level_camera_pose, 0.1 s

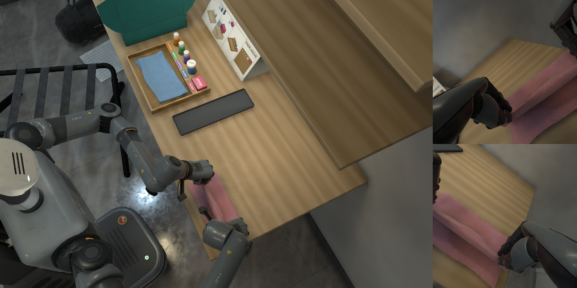R 62 1151 216, -23 97 -6, 88 24 41, 0, tips 16 38 124, 24 51 125, 6 50 124, -14 43 56. L -25 1148 400, 0 100 1, -91 0 -42, 0, tips 16 -36 125, 24 -51 125, 6 -50 125, -14 -43 56. Base. Camera 1207, 2 90 43, 100 -2 0
R515788304477597494588524541000t500500500i500500500m500500500r500500500 L494787350500600501409500458000t500500500i500500500m500500500r500500500 B500500500

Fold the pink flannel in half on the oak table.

R512793302470595495586529542000t503522491i499488495m500491496r500499500 L490792348500600501409500458000t503475490i499512495m500509495
